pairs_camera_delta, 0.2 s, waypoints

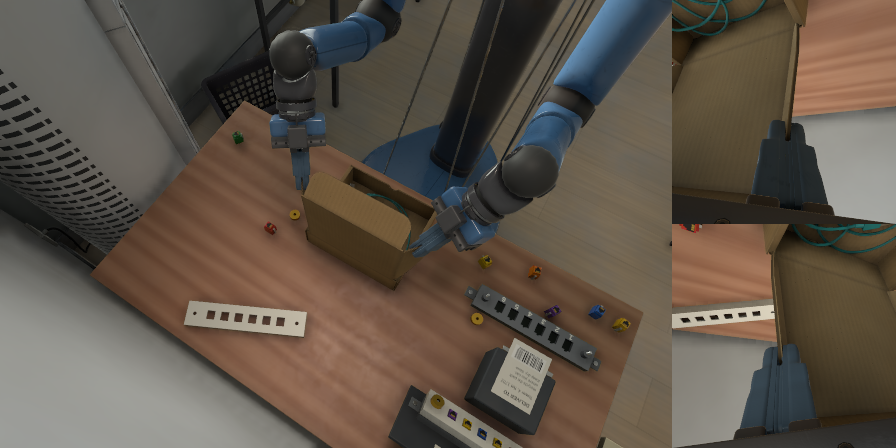R -63 -80 821, 4 89 46, 100 -5 1, 2. L 149 43 767, -59 53 61, 39 85 -36, 2. Base. Camera 944, -1 -40 -92

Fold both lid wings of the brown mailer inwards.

R: position x=+20 y=-2 z=+6 rotation rx=-1.9 ry=+8.1 rz=+20.5 grip=-2 | L: position x=-6 y=-17 z=+11 rotation rx=-2.3 ry=-9.4 rz=-19.3 grip=-2 | base forward=+0 left=+0 turn_left=+0.0
